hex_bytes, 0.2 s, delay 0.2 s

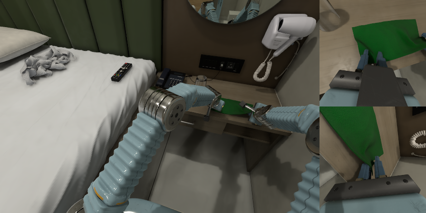R 488 567 565, 27 62 74, 34 -78 53, 16. L 310 570 611, 44 74 50, 75 0 -66, 27. Camera 592, 0 68 73, 100 0 0

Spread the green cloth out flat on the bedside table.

7E27ED77D800800800C577F27DC7ED800800800989
